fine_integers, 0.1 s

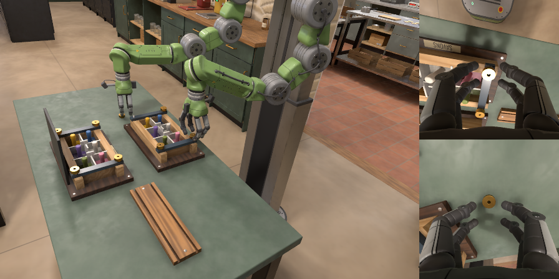R 553 -313 40, 0 0 -100, -27 -96 0, 44, tips 18 -30 147, 18 30 147, -18 30 147, -18 -30 147. L 432 69 96, 0 0 -100, -15 99 0, 37, tips 18 26 147, 18 -27 147, -18 -26 147, -18 26 147. Base. Camera 964 850 697, -51 -66 -55, -82 57 9
55338,-31302,3985,-31103,4225,-32,4370,1834,-2992,14669,1842,2978,14682,-1842,3024,14694,-1842,-2993,14677,43219,6912,9647,2324,-31326,-53,3668,1832,2611,14687,1842,-2657,14687,-1842,-2576,14652,-1842,2586,14674,0,0,0

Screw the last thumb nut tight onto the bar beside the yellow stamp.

55330,-31292,3979,-31103,4226,-26,4378,1835,-2978,14667,1842,2986,14675,-1842,3032,14688,-1842,-2991,14705,43713,7429,9701,10571,-29610,12,3681,1878,2633,14681,1842,-2638,14687,-1842,-2602,14659,-1842,2525,14662,-9,-4,-2
